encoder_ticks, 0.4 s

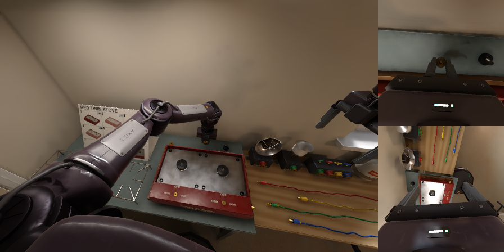R joints 155 31 -147 96 -74 50 -162, 489 -273 416, 0 0 -100, -90 -44 0, 110. L joints 84 6 -117 43 -62 9 143, 643 116 48, 12 3 -99, 18 -98 0, 23. Torso joints 779. Base. Camera 134 28 692, 66 26 -71, 36 -93 0
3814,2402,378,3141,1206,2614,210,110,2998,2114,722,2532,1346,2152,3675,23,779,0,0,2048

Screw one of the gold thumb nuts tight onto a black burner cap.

3813,2402,378,3139,1206,2615,208,110,3099,2210,803,2859,1265,2075,3703,12,779,0,0,2048
